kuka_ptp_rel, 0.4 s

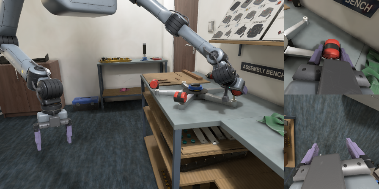R joints -42 12 -4 111 2 -67 22, 171 -295 -12, 4 -11 -99, -21 -97 10, 94. L joints 48 22 -70 37 -28 -81 146, 587 459 96, 11 85 -51, 99 -14 -2, 57. Torso joints 544. Base. Camera 836 -503 363, -66 69 -30, 73 68 -3

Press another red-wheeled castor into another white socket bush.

L: PTP_REL {A1 0.15, A2 -0.56, A3 -0.53, A4 -1.46, A5 0.82, A6 0.95, A7 -0.51}
L: GRIP(47.2)
